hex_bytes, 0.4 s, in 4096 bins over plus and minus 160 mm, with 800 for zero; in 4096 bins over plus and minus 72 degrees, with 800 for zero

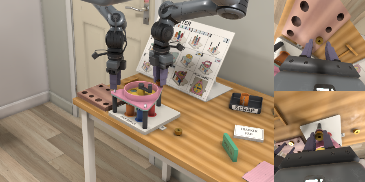R 105 655 1423, 0 100 0, 62 0 -78, 28. L -82 723 1524, 0 100 0, 27 0 96, 42. Base. Camera 770, 1 44 90, 100 -2 0

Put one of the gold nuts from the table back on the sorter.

8017FE802800803D0AFFF8008008008008008008D7800800800
